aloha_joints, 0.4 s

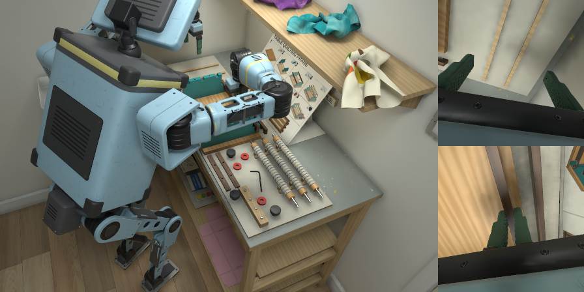R joints 120 29 -97 93 -91 83 -1, 541 -128 72, 1 -1 -100, 90 -43 1, 11. L joints 128 30 -93 71 -84 93 -157, 624 216 171, 0 0 -100, 29 96 0, 110. Torso joints 367. Base. Camera -424 -801 992, 55 44 -71, 65 -76 3
[2.236, 0.524, -1.629, 1.233, -1.459, 1.624, -2.733, 1.00, 2.098, 0.504, -1.690, 1.616, -1.583, 1.456, -0.010, 0.10, 0.367, 0.000, 0.000, 0.000]

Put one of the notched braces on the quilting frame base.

[2.235, 0.523, -1.629, 1.229, -1.458, 1.624, -2.734, 1.00, 2.085, 0.501, -1.695, 1.605, -1.592, 1.446, -0.016, 0.08, 0.367, 0.000, 0.000, 0.000]
